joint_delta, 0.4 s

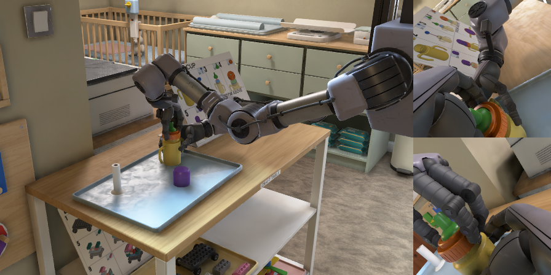R joints 48 -21 40 60 -50 0, 659 182 62, -22 93 -28, 97 23 1, 51, tips 16 14 124, 23 80 125, 5 80 125, -14 79 121, -34 75 110. L joints 57 2 60 39 -106 -65, 658 184 112, 0 0 -100, -21 98 0, 53, tips 17 -11 125, 23 -80 125, 5 -79 126, -12 -43 56, -28 -40 51. Torso joints 402. Base. Camera -207 1194 631, 54 -75 -38, -81 -59 1

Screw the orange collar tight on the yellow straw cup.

R505502493505497498485t504541487i499481497m500485497r499495499l500500500 L503500503501495504507t500505500i500495500m500495500r500500500l500500500 B500500500
